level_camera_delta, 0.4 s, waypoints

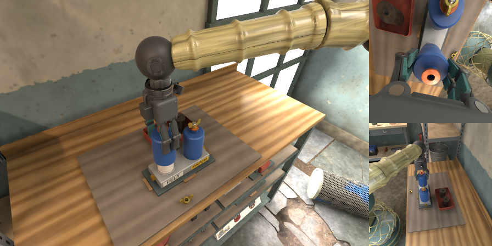R -54 405 403, 0 100 -1, 58 -1 -81, 67. Camera 593, 1 65 76, 100 -1 0

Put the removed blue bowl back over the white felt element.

R499520500500500501493
